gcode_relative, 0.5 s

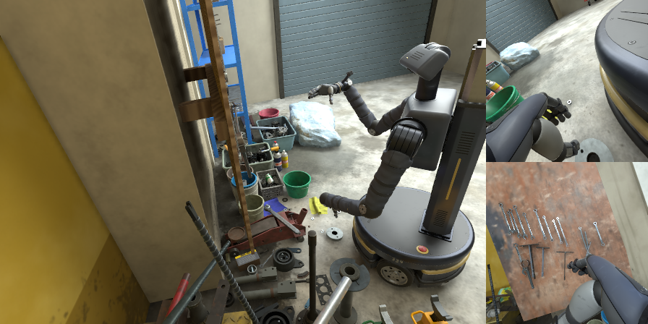R 532 -108 811, -12 93 -34, 87 27 42, 96, tips 15 -12 123, 21 106 124, 4 106 125, -13 107 122, -28 104 102. L 365 34 162, -17 -6 -98, -21 98 -3, 41, tips 15 -19 124, 21 -75 125, 4 -75 125, -12 -75 122, -27 -78 110. Camera -39 1272 1370, 56 -64 -53, -80 -58 -14

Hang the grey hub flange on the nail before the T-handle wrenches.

T1 G91 G1 X0.1 Y0.0 Z-44.0
T2 G91 G1 X-0.1 Y0.2 Z-44.1 A0.0 B0.0 C0.0 S40.5
